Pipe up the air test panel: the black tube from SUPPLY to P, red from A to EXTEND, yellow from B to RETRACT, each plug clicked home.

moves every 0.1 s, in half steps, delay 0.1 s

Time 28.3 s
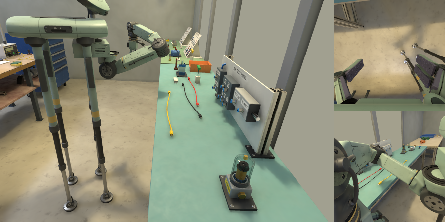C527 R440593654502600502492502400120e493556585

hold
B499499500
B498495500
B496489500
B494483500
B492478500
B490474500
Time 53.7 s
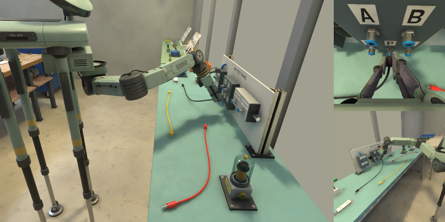C527 R571603504557582503504500400013e472571442

R536502495
hold
hold
R521502497502500492500
R512502497500500496500
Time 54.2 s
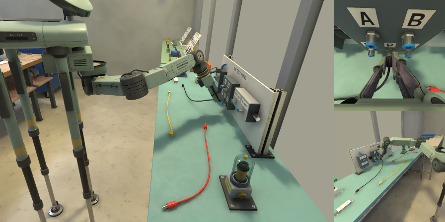C527 R572603504558582502504500400013e472571442

R504500497501500498500
R498500499500500500500
R496500498
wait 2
R500500500500500500500
hold
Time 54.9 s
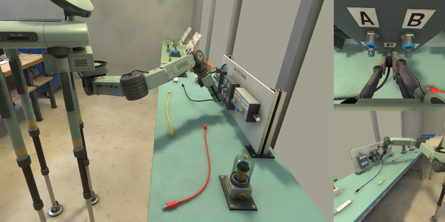C527 R572603504558582503504500400013e472571442

hold
hold
R498500499500500500516
hold
hold
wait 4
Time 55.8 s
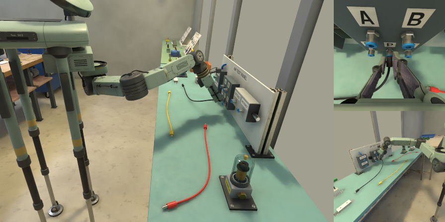C527 R572603504558582503504500400028e472571442

hold
R497496501
R488488501499500502500
R472476507499498502500
R447464523498488499500
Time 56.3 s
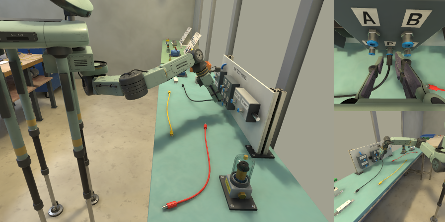C527 R569600505557582503505500400030e470569441

R433464545496476494500
R442484574495468491500
R457504593496466489500
R466512601498464486500
R470512599499464484500
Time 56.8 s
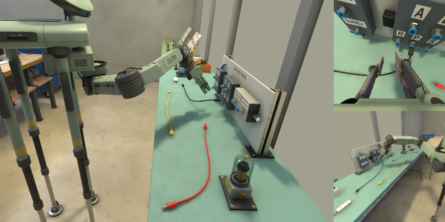C527 R555597525562577516532494405030e469568440

R471512601500464487500
R471512601499462488500
R466514606498460490500
R467514604497462492500
R468514607495462496500
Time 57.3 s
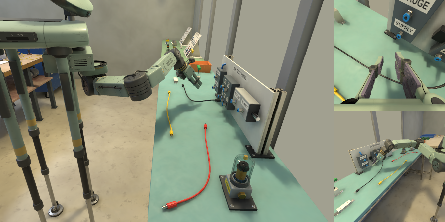C527 R547601552561571536561488422030e477572447

R466516610492462498500
R465516608491464500500
R464514609489462499500
R466514606489462499500
R465514608492462498500
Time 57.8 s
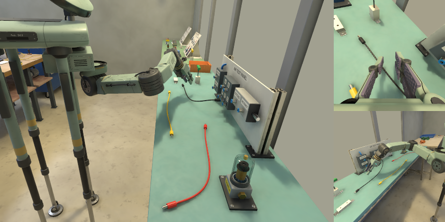C527 R538605582546574549584481450030e490572465

R466514606495466496500
R470512594498472495500
R478508563499486497500
R489504532
hold
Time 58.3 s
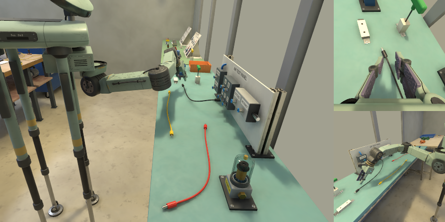C527 R532608603537575555592478468030e496573480

hold
R500500500
hold
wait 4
R503500499
hold
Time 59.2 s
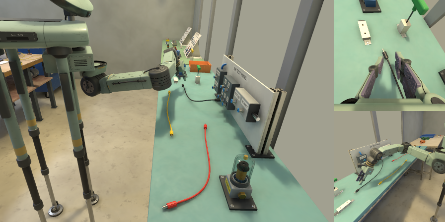C527 R532608603538575555592478467030e496573480

hold
hold
R504518515500500500512
R508536533500502500500
R509544540
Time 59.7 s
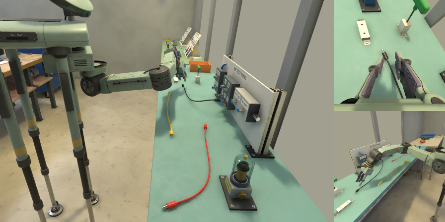C527 R533611606538575555592478467033e497575484

R509542536
R507532523500502500500
R505524513
R501522507
R501522503
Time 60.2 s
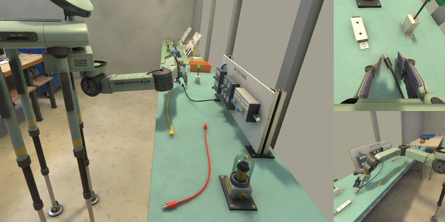C527 R535620612538575554591478466042e499579489

R500514500
hold
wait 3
R500500500500500500460
R500500500500500500460
R500500500498500499460
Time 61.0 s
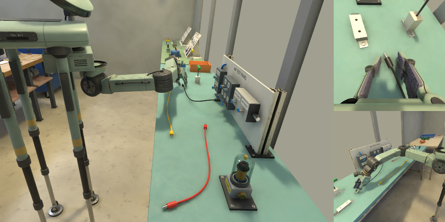C527 R534622612538575554591478466037e500580489

R500500500498500499463
hold
hold
hold
hold
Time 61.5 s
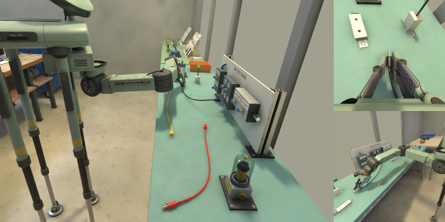C527 R535621612539575554591477466014e500579489

hold
hold
hold
hold
R500496500
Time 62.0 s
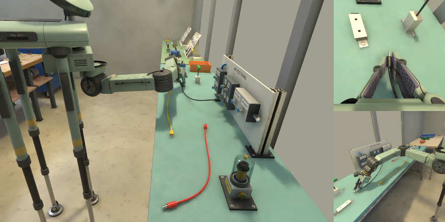C527 R535621612539575554591477466013e500579489

R500484500
R505474489502506501500
R514466467503516504500
R521470448503526504500
R525476439502534505500
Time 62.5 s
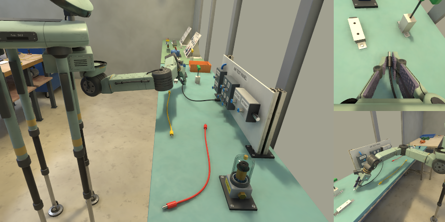C527 R536616607542575551588479458013e498575485

R525482439504538506500
R527486435504540506500
R527486435504538506500
R526486437505538504500
R525486434505538504500
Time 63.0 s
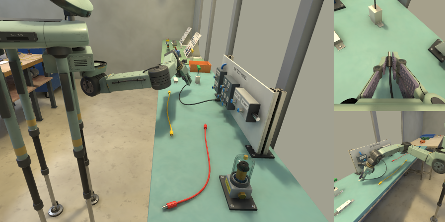C527 R543611590553576538569486429013e495571477

R525484434505538504500
R527484435505538504500
R526486437505538503500
R527486435505540503500
R525486434507540504500
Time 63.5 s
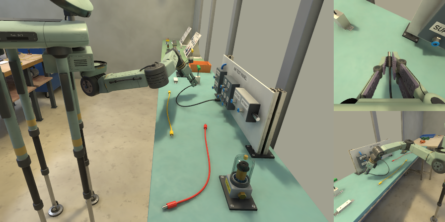C527 R550607573561576521541492409013e491567471

R527486435507538504500
R530486439506536501500
R533488447504534500500
R538490458504530500500
R537494474504522502500
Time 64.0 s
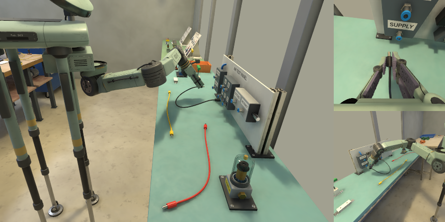C527 R558603556564576504508499400013e489565469

R528498489502512501500
R516500499
hold
hold
R500500500
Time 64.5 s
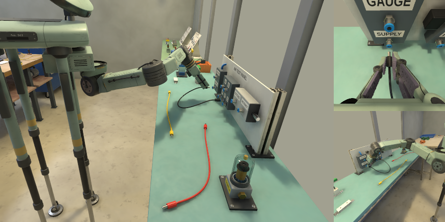C527 R563603554564577500500500400013e490565470

hold
hold
R513500502500502500500
R524502501500504500500
R521502502
R515500501
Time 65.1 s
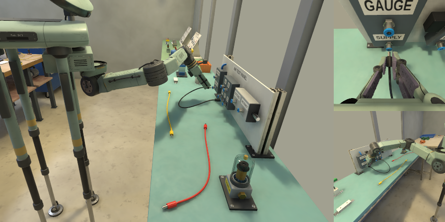C527 R567603554564577499499500400013e491566472

R514498498499500497500
R516500499
R512502499
hold
R505502498501500498500
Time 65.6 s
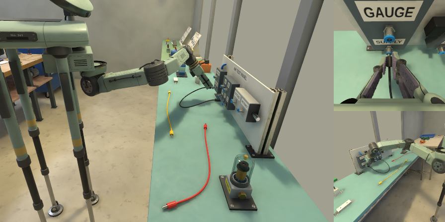C527 R569603554565576499499500400013e492566473

hold
hold
R511502496501502498500
R518502495500502496500
R522502495
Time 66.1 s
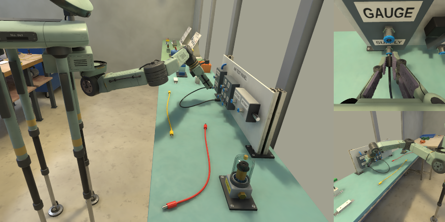C527 R570603554565576499499500400013e492566473

R527504495
R532504493501502494500
R533504492
R533504492500502491500
R530506493
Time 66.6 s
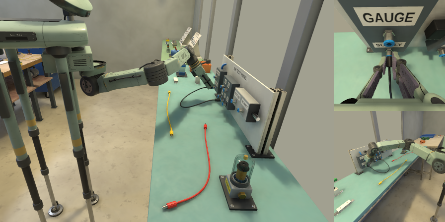C527 R571603554564576500499500400013e492567474

R522506495501502494500
R514506498499502497500
R504504500500502500500
R499504502
R497504501
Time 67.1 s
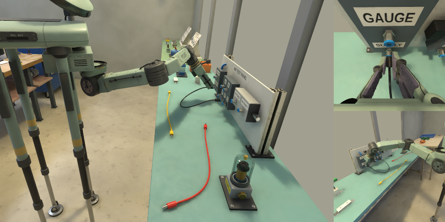C527 R571603554565576499499500400013e492566474

R498504499499500502500
hold
hold
R500500500500500500500
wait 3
R500500500500500500516
hold
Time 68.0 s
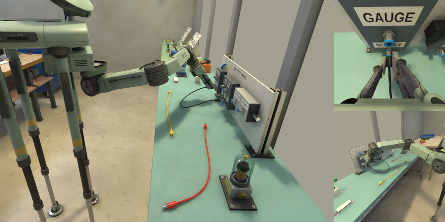C527 R571603554565576499499500400014e492566474

hold
hold
hold
hold
R497500501
R489488499499500502500
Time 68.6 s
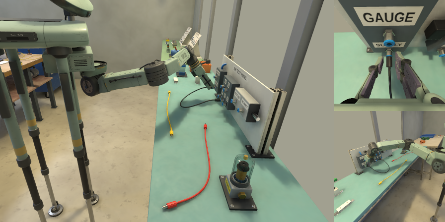C527 R571603554565576499499500400030e492566474

R478474494
R469470463498492499500
R469474423496480498500
R471482395495472497500
R476490390495468493500
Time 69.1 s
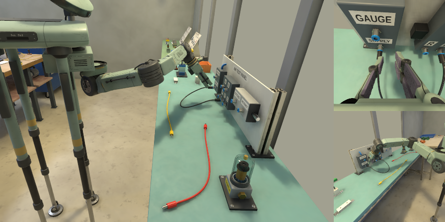C527 R563596540565576505511497401030e483565457

R479494392494466490500
R479498388494466490500
R480500390495468491500
R480504390495468493500
R479510392493468496500
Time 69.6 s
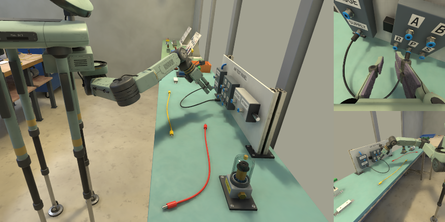C527 R557596511567570522540490409030e459576431

R480514390492468498500
R480518390491466500500
R480520395490468502500
R480524395488470501500
R478526394488468501500
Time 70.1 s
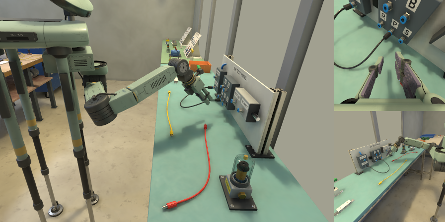C527 R551601481559573535565483426030e441590420

R479528396489468499500
R480530395490470497500
R484524414492478498500
R490516439
R495508469
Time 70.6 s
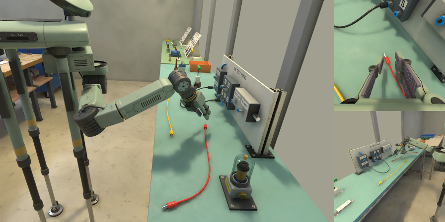C527 R546607457551574543579478443030e433598418

R498502490
hold
hold
R500500500500500500500
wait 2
R509518513500500500512
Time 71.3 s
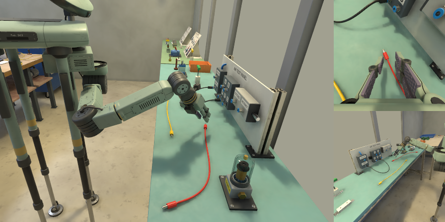C527 R546607456551575542579478443030e433599418

R518536527
R523544531
R520542528
R513532520
R507526512
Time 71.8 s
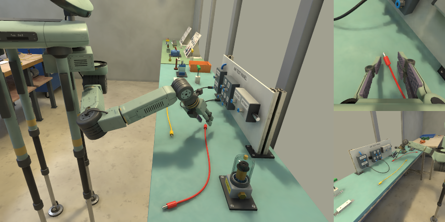C527 R551617462551575542579478443042e436603419

R504522506
R501520503
R500512500
hold
hold
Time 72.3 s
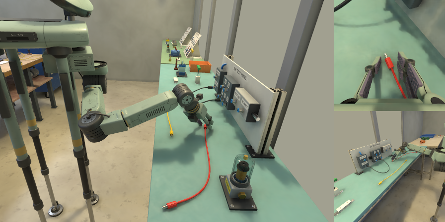C527 R551621463551575542579478443042e436605420

hold
hold
R500500500500500500460
R500500500500500500460
R500500500500500500460
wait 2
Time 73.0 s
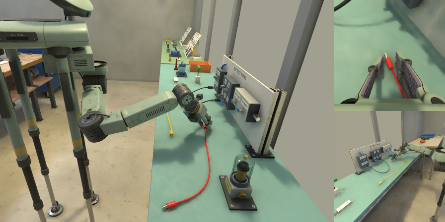C527 R551621463551575542579478443023e436605420

hold
R500502500
hold
hold
hold
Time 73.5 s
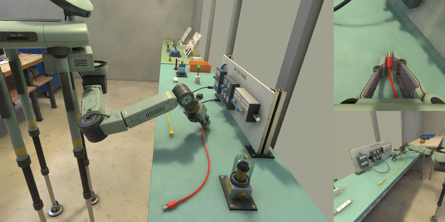C527 R551621463551575542579477443014e436605420

R500492500
R501478503
R503462517502508501500
R504454538503520504500
R507452554504530506500
